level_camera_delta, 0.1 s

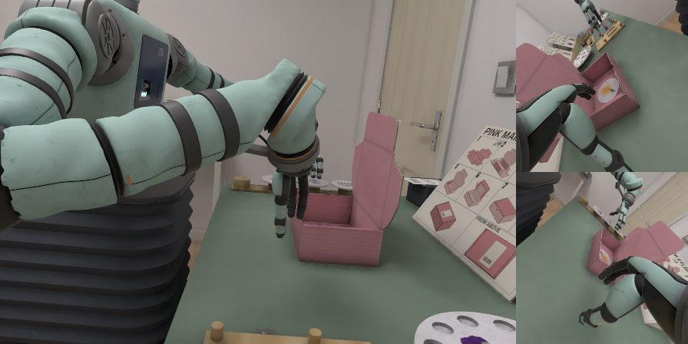R 58 184 532, 3 100 7, 35 -7 93, 59, tips 12 3 105, 18 75 106, 4 76 106. L 136 207 968, 1 100 -4, -25 4 97, 81, tips 13 28 92, 18 -106 93, 4 -107 94. Base. Camera 1117, 2 21 98, 100 -8 0

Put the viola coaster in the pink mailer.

R500500500500500500501t500500500i500500500m500500500 L489504551500500501499t500500500m500500500 B500500500
